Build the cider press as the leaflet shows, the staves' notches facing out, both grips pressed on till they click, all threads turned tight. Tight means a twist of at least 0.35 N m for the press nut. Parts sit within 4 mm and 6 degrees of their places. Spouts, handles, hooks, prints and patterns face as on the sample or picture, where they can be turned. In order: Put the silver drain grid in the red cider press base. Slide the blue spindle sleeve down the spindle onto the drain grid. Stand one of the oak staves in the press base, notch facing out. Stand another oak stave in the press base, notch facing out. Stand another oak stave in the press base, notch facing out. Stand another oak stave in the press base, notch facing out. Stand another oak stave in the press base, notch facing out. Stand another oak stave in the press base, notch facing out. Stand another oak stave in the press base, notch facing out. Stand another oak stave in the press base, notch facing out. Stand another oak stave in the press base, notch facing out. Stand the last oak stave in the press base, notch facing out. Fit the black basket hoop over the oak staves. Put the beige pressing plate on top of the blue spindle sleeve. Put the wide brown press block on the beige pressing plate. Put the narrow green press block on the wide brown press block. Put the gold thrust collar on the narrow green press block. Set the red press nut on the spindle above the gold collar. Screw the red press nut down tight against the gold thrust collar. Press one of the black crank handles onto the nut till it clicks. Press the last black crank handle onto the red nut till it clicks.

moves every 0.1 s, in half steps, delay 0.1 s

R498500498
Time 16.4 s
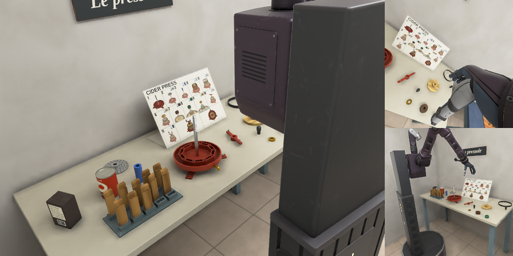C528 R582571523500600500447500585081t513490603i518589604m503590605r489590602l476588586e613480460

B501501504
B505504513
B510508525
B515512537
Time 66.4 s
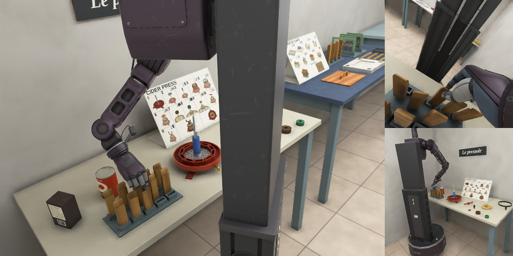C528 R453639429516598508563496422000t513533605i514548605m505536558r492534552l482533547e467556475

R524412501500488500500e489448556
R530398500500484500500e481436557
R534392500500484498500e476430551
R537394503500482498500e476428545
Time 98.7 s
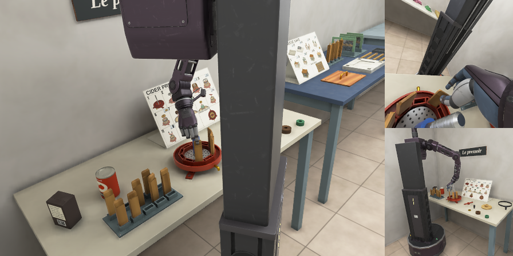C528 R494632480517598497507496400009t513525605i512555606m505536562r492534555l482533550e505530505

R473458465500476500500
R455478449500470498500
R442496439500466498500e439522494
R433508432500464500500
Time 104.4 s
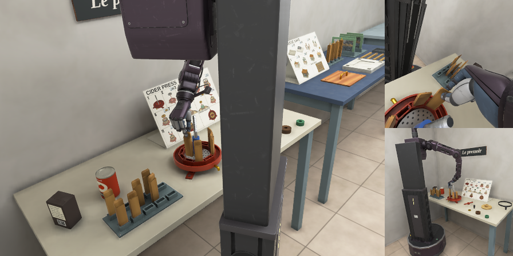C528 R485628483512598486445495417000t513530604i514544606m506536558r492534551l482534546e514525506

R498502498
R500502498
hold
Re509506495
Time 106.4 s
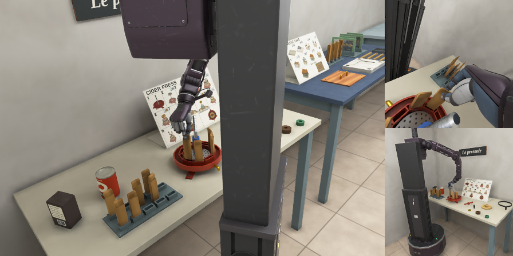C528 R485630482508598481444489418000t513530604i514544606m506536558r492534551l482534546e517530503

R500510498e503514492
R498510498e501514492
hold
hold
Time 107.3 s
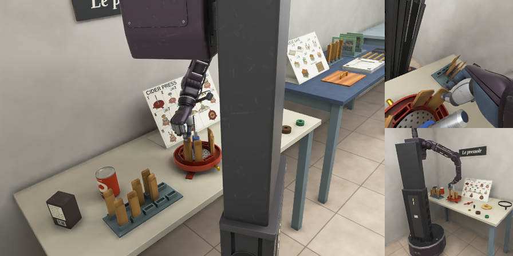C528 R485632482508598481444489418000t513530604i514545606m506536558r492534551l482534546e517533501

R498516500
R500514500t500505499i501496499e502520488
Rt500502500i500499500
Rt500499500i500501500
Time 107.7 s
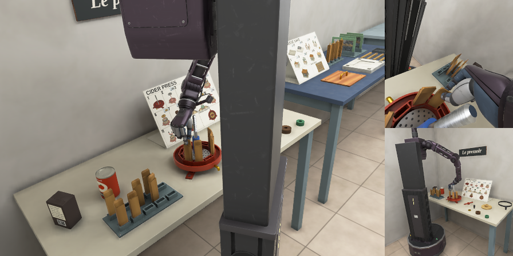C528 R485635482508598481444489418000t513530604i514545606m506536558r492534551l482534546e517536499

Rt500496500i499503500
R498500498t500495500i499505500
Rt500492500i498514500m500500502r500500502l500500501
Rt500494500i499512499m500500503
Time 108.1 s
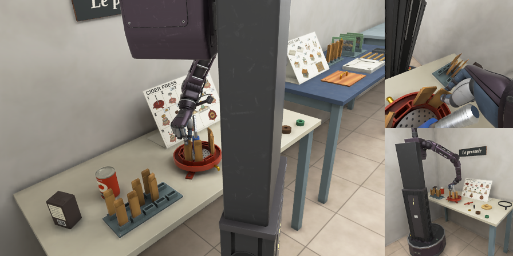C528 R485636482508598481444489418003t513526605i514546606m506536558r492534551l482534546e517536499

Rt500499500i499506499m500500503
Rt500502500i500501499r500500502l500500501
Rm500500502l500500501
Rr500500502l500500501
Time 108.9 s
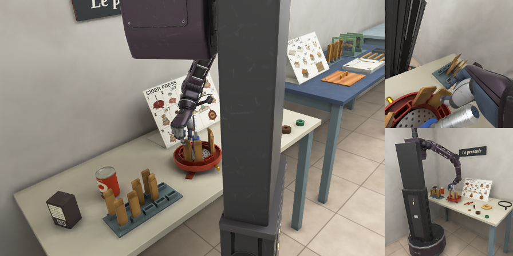C528 R485636482508598481444489418009t513524605i513555605m506536562r492534555l482533549e517537499

hold
R500492500
R500484500
R498468500500494500500
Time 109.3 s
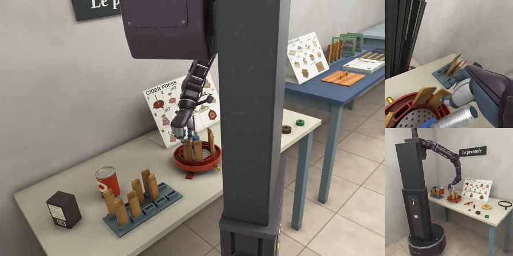C528 R485635482508598481444489418009t513524605i513555605m506536562r492534555l482533550e517536499

R494456499500488500500
R487452496502478500500
R480458488502470498500
R473472475500464498500
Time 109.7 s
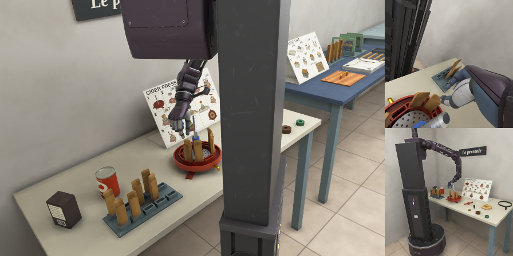C528 R484627482510598483454490412009t513524605i513555605m506536562r492534555l482533550e518530502

R467488466500462500500
R463500460502462500500
R462502458502462500500
R460504455502462500500
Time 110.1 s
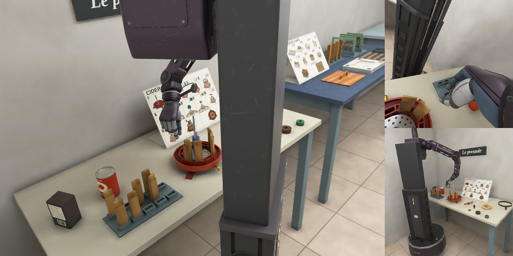C528 R477625476515598487478491403009t513524605i513555605m506536562r492534555l482533550e513530503

R462504454502462500500
R462504456502462500500
R462504456502462500500
R462504456502462500500
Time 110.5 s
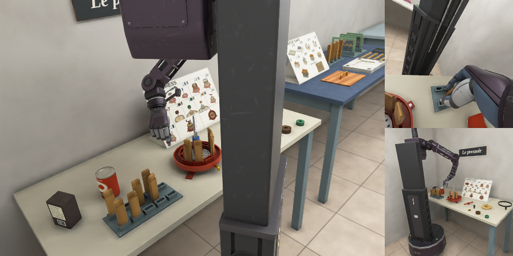C528 R470625467517598493505492400009t513524605i513555605m506536562r492534555l482533550e504537501

R462504454502460500500e439526484
R462506454504460499500
R460508457504462499500
R458510455502462500500
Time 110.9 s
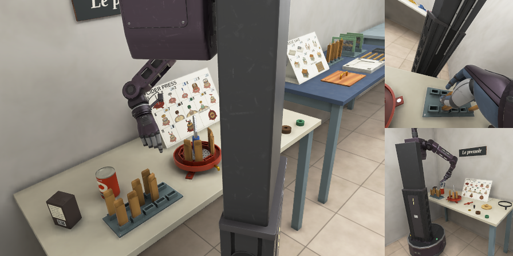C528 R462627459518598500531494405009t513524605i513555605m506536562r492534555l482533550e492542498

R456514455502462502500e429524465
R458516457502464502500e425516465
R463518462502468502500e427508465
R472516471500476500500e444506469
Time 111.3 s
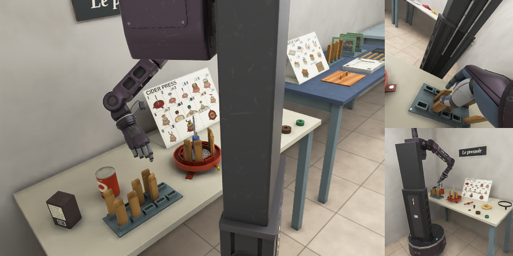C528 R454630451517598505554495416009t513524605i513555605m506536562r492534555l482533550e479547491

R481514480500484500500e461504477
R491512489e478502487
R498508496e487498496
hold
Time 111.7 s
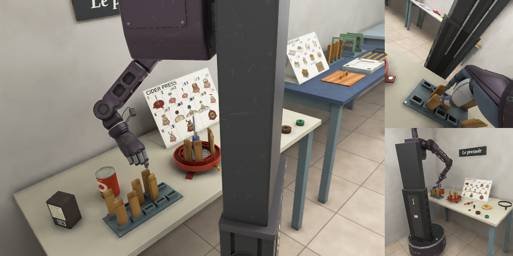C528 R451633448517598507562495422009t513524605i513555605m506536562r492534555l482533550e469548485

hold
R500500498
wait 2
R500508498
R500518500
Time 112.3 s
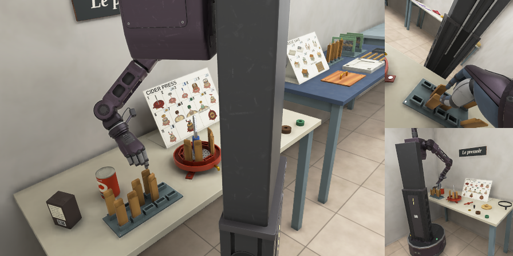C528 R451633448517598507562495422009t513524605i513555605m506536562r492534555l482533550e469548485

R502528500
R502534498t500506500i501495500
R500530498
R500522498t500506500i500495500
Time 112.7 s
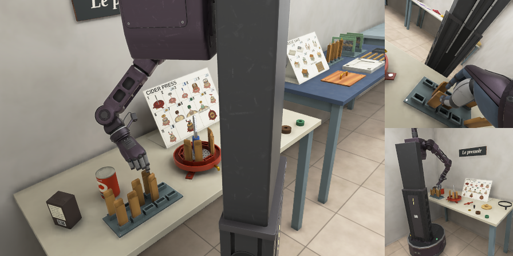C528 R451638448517598507562495422008t513525605i513554605m506536562r492534555l482533550e468551482

R500512498t500506500i500495500
Rt500506500i500495500
Rt500506500i501495500
Rt500503499i500497499
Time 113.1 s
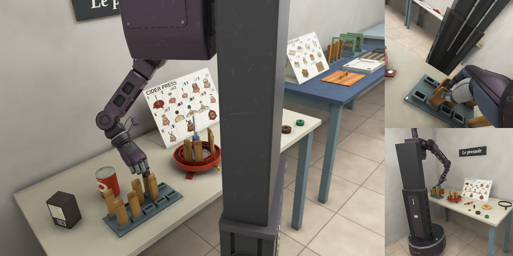C528 R451641448517598507562495422000t513532605i513548606m506536563r492534555l482533550e468552480

Rt500505498i501494498m500500498r500500499l500500499
Rm500500497r500500498l500500498
Rt500508498i501492498
R500496498t501508498m500500497r500500498l500500498
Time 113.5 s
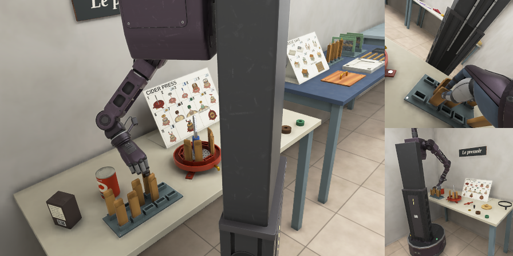C528 R451641448517598507562495422000t512533605i513547606m506536561r492534554l482533549e468552480

R500488498
R500470498
R499448496r500500498l500501499
R497424494e500454546
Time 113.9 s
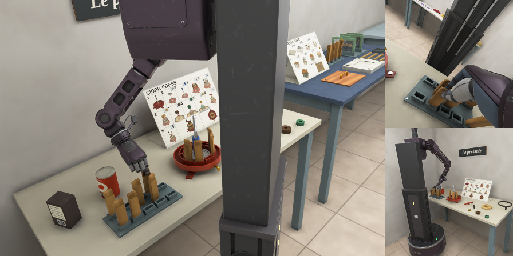C528 R451638448517598507562495422000t512533605i513547606m506536558r492534552l482533547e468551481

R495404493e491436554
R499396494500500500500e489426556
R512402498e503432552
R534420510
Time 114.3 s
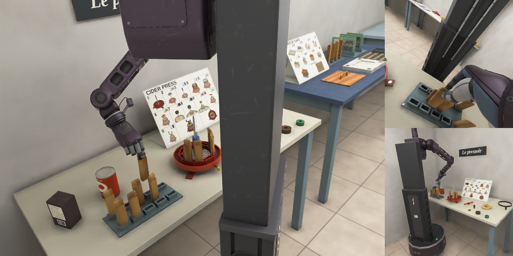C528 R450621447516598507562496422000t512533605i513547606m506536558r492534551l482534546e467539492

R558446525
R582470540
R597488548
R605496551
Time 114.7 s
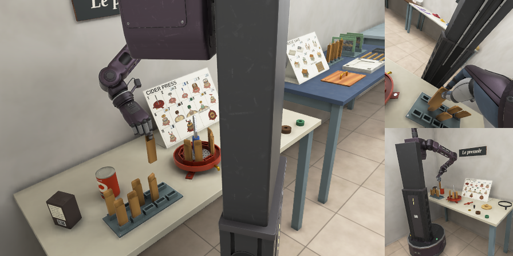C528 R460609452516598507562496422000t512533605i513547606m506536558r492534551l482534546e476530501

R606498553
R606500553
R606500553
R604500553
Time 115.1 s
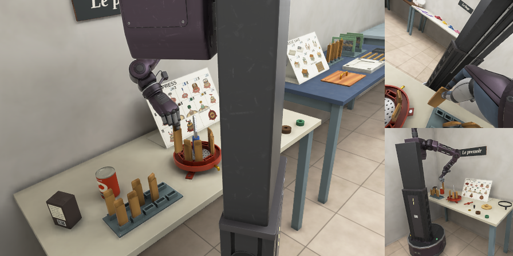C528 R481608463516598507562496422000t512533605i513547606m506536558r492534551l482534546e495523508

R600504554
R581518552
R557538551
R528556545
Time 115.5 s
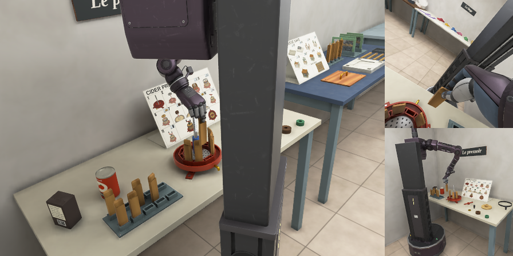C528 R501610474516598507562495422000t512533605i513547606m506536558r492534551l482534546e509516509

R505570538
R489568528
R488556518
R491538509
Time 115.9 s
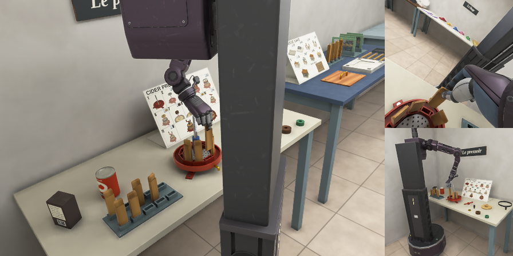C528 R504623483516598507562495422000t512533605i513547606m506536558r492534551l482534546e506522508

R496522502
R498512498
hold
R498502498
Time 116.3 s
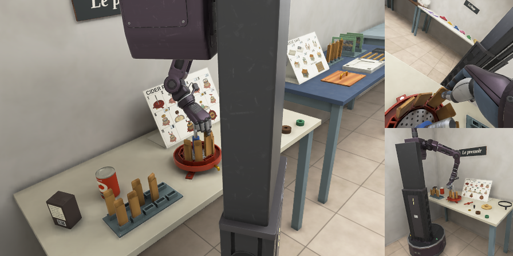C528 R503628484516598507562495422000t512533605i513547606m506536558r492534551l482534546e503527506

hold
R500502498
hold
hold
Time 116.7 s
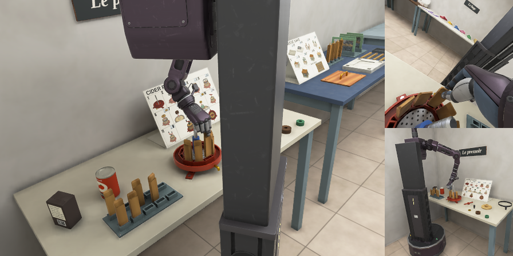C528 R503629484516598507562495422000t512533605i513547606m506536558r492534551l482534546e503527506

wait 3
R500502498
R500504498
R499506496
R499508496
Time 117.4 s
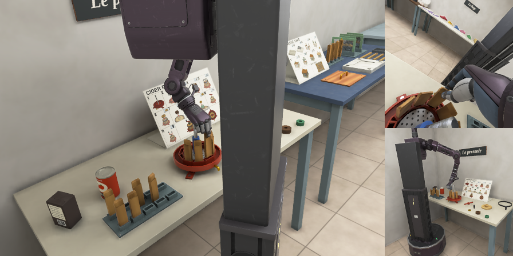C528 R503630484516598507562495422000t512533605i513547606m506536558r492534551l482534546e503528506

R500510498
R498510498t502507498m500500499
hold
hold
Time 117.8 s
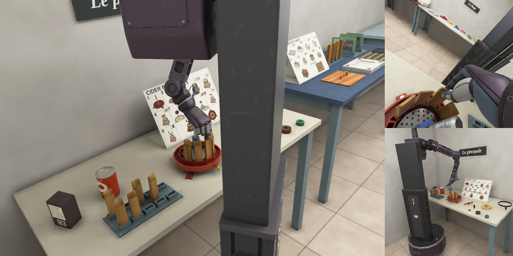C528 R503632484516598507562495422000t513533605i513547606m506536558r492534551l482534546e502529505

hold
R498508500
R498516500
R496518501
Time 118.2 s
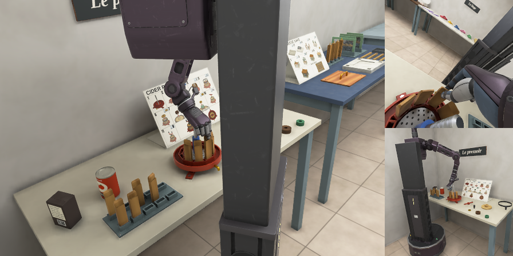C528 R503632484516598507562495422000t513533605i513547606m506536557r492534551l482534546e502530505

R496514501t501505498i501495498
Rt500502500i500498500
R500502498t500499500i500501500
Rt500497500i500503500
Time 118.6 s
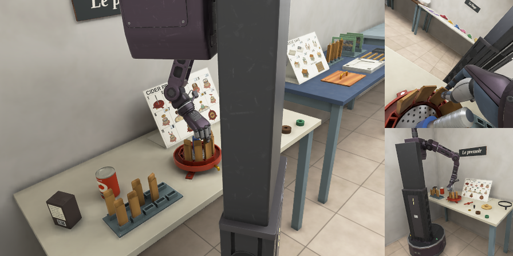C528 R502635484516598507562495422000t513532605i513547606m506536557r492534551l482534546e500533504

Rt500495499i499505499
Rt500491499i499511499m500500502r500500502l500500501
Rt500493499i499508498m500500504r500500503
Rt500496500i500504499m500500502
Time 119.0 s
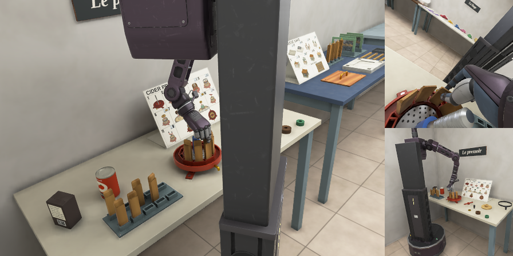C528 R502635484516598507562495422004t513527605i513551606m506536557r492534551l482534547e500533504

Rm499500502l500500501
Rt500501500i500499500m499500502r500500502l500500501
Rl500500501
Ri500499500
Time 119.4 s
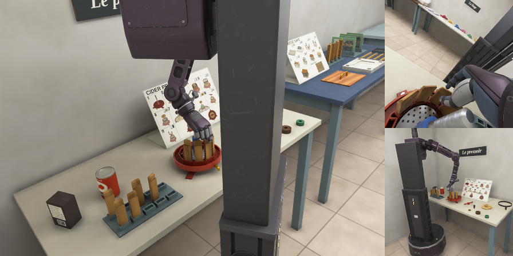C528 R502635484516598507562495422010t513523605i513555605m505536561r492534554l482534548e500533504

Rl501499502
hold
hold
hold
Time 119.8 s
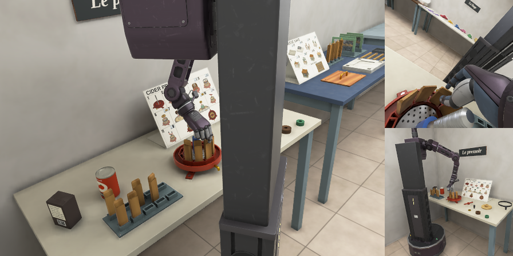C528 R502635484516598507562495422009t513524605i513555605m505536562r492534555l482533550e500533504

hold
hold
R500492498
R500482498
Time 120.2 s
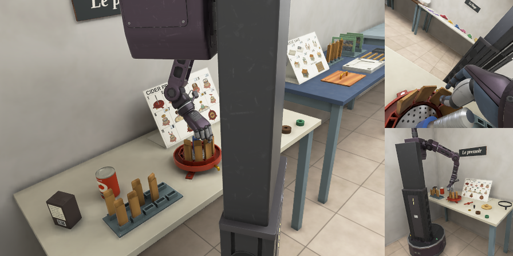C528 R502635484516598507562495422009t513524605i513554605m505536562r492534555l482533550e500533504

R498466498500500502500e508470515
R493454493497500504500
R480450482493500509500
R464458468490502513500
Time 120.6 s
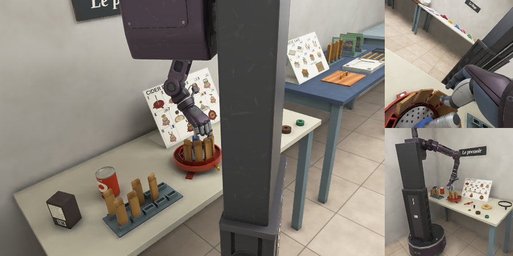C528 R502630484515599506562496422009t513524605i513554605m505536562r492534555l482533550e502527506

R444476453486502518500
R428492441484502520500
R419504434483502522500
R415508430483502524500
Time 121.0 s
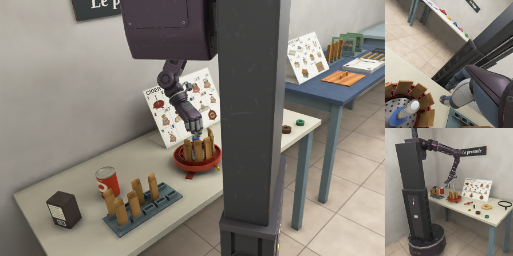C528 R492624475504600498562496422009t513524605i513554605m505536562r492534555l482533550e503525507

R414508428481502525500
R415508430481502523500e464530484
R417510430483502522500e462532483
R417510432483502522500e463534478
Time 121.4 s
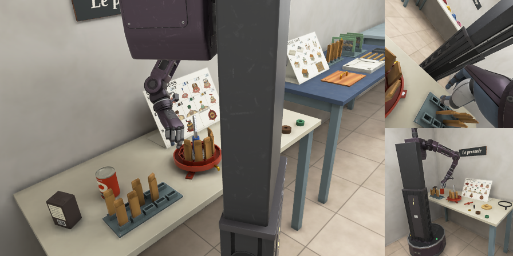C528 R474626461488598485562496422009t513524605i513554605m505536562r492534555l482533550e496531505

R418512430483504524500e466540474
R421516431483504522500e468542470
R427518433484502520500e467544466
R434518440486502518500e471542465
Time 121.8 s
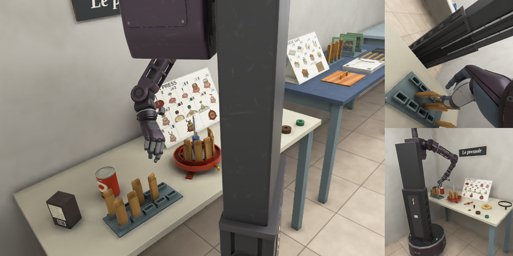C528 R457628446472592474561496421009t513524605i513554605m505536562r492534555l482533550e489539499

R450518454490502515500
R468516468493502511500
R484512484
R495508495
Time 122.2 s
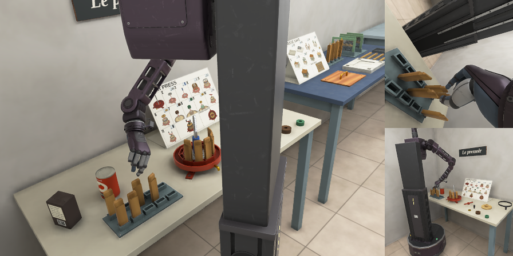C528 R446632437463587467561495421009t513524605i513554605m505536562r492534555l482533550e484546493

hold
hold
hold
R500508500
R500518500
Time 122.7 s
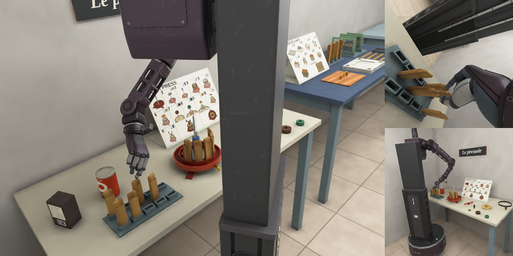C528 R446633436462586467560496420009t513524605i513554605m505536562r492534555l482533550e484547492

R500528498
R500534498t500505500i500496500
R500530498
R500522498t500505500i500496500
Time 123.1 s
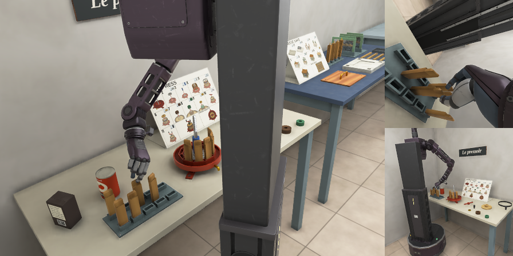C528 R446638436462586467560496420008t513525605i513554605m505536562r492534555l482533550e483550489

R500512498t500505500i501495500
R500504498t500505500
Rt500505500i501495500
Rt500505500i500495500
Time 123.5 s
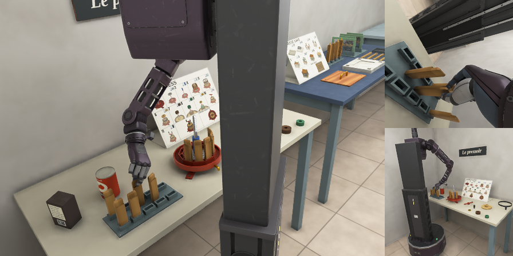C528 R446641436462586467560496420000t513531605i514548605m505536562r492534555l482533550e483552487

Rt500504499i500496499
Rt500505498i500495498m500500498r500500498l500500498
hold
R500496498i501496498m500500497r500500497l500500498
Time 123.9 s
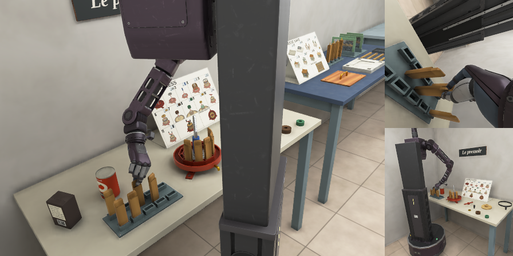C528 R446641436462586467560496420000t512532605i513547606m505536562r492534555l482533550e483552487

R500490498t501504498l500500498
R500474498500504500500
R499454494500510500500m500500498r499501498e510470533
R501436492500520500500e518458544
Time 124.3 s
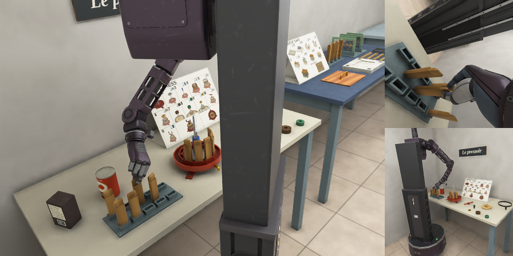C528 R445639436462586467560496420000t513532604i514547605m505536559r492534552l482533547e484551488

R500422488500528500500e524448547
R500412486500536500500e526442547
R500408484500538500500
R500414488500542500500
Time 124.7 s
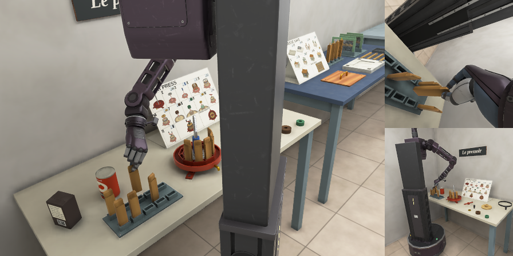C528 R445624435457587475544496410000t513532604i514547605m505537558r491535551l482533547e487541498

R503424492498542498500
R506444501496542499500e553476518
R511464511496542501500
R517482524500542500500
